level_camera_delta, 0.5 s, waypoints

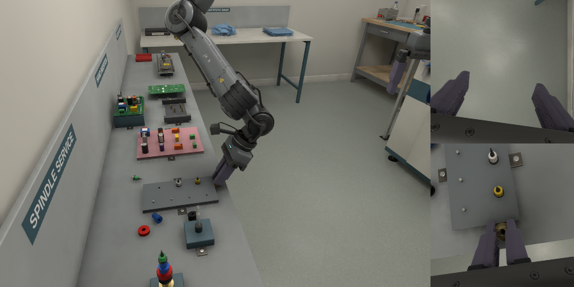R 14 512 625, -49 87 -10, -21 0 98, 15. L 469 231 608, -2 100 -1, -98 -2 21, 94. Base. Camera 1436, 1 53 85, 100 -1 0

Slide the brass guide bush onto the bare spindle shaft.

R487442451503464494485 L500500500 B500500500
